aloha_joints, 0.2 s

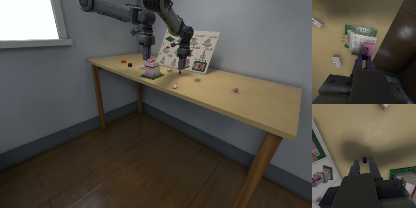R joints -3 -10 -13 76 35 -72 58, 375 -130 786, 0 0 -100, -98 -18 0, 30. L joints -7 15 -58 101 -22 -84 0, 170 -7 851, 0 0 -100, -99 -15 0, 14. Torso joints 614. Base. Camera -490 -669 1026, 67 58 -46, 67 -74 5
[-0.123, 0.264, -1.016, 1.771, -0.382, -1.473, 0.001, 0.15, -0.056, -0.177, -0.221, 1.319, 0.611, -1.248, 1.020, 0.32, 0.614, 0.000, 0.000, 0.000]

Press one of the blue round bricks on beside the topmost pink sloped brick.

[-0.121, 0.263, -1.019, 1.768, -0.380, -1.476, 0.003, 0.00, -0.045, -0.189, -0.186, 1.258, 0.551, -1.200, 1.052, 0.32, 0.614, 0.000, 0.000, 0.000]
